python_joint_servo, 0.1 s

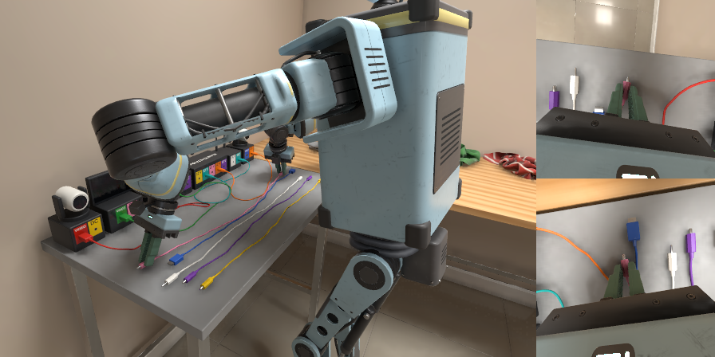R joints 76 31 -97 93 51 -92 143, 453 -224 828, 12 -40 -91, -96 -29 0, 11. L joints 77 68 -104 109 51 -80 147, 338 461 824, -2 42 -91, 100 5 0, 11. Torso joints 505. Base. Camera -282 781 1320, 57 -72 -39, -77 -64 4
right.servo_j([1.328, 0.537, -1.685, 1.622, 0.894, -1.608, 2.488])
right.gripper.move(0.011)
left.servo_j([1.339, 1.189, -1.823, 1.910, 0.892, -1.393, 2.571])
left.gripper.move(0.011)
torso.move(0.505)
base.move(0.000, 0.000, 0.000)

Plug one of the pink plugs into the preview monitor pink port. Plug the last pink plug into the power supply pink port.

right.servo_j([1.358, 0.539, -1.685, 1.665, 0.901, -1.622, 2.429])
right.gripper.move(0.000)
left.servo_j([1.395, 1.207, -1.853, 1.955, 0.889, -1.403, 2.505])
left.gripper.move(0.000)
torso.move(0.506)
